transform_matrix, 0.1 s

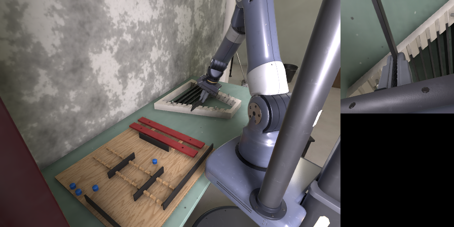R 488 -141 122, 32 8 -94, 90 29 33, 5. Base. Camera -171 535 615, 70 -49 -53, -59 -81 -3
matrix: -0.297 0.899 0.321 0.488 0.955 0.286 0.081 -0.141 -0.019 0.330 -0.944 0.122; gripper: 0.005
base: 0.000 0.000 0.000

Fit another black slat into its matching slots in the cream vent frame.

matrix: -0.300 0.886 0.354 0.501 0.953 0.290 0.083 -0.195 -0.029 0.362 -0.932 0.123; gripper: 0.000
